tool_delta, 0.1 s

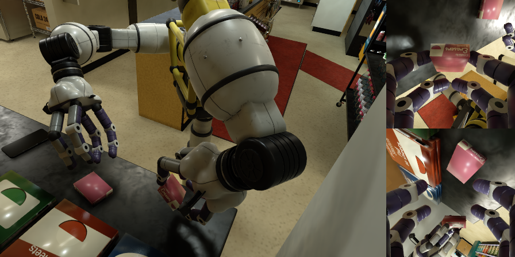R -248 549 526, 38 67 -64, 27 58 77, 88, tips 29 -57 235, 29 56 234, -29 56 235, -29 -56 235. L 13 551 433, -40 80 44, -65 -59 47, 63, tips 29 42 234, 29 -46 235, -29 -14 227, -29 15 227. Camera 671, 6 62 78, 100 -9 0

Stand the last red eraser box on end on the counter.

R507494512501496522504t500498500i500503500m500503500r500497500 L514504510503520538486t500479494i500531492m500501500r500499500
